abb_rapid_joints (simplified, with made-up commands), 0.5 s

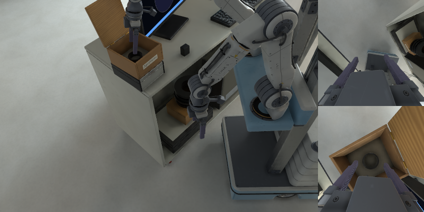R joints -9 33 59 1 75 -7, 826 -92 1043, 21 6 -98, 27 -96 0, 80. L joints 13 7 134 0 39 2, 558 249 874, 0 0 -100, 25 -97 0, 80. Torso joints 600. Camera 608 826 1753, 10 -62 -78, -99 -2 -11
T_ROB_R: MoveAbsJ [-9.1,33.1,59.0,1.3,75.5,-7.1], v10, fine, tool0;
T_ROB_R: g_MoveTo 80.0;
T_ROB_L: MoveAbsJ [12.8,6.8,134.4,-0.1,38.6,2.0], v10, fine, tool0;
T_ROB_L: g_MoveTo 80.0;
Set_torso [600.1];

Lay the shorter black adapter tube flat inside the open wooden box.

T_ROB_R: MoveAbsJ [-9.0,24.1,60.2,1.3,83.4,-7.0], v200, fine, tool0;
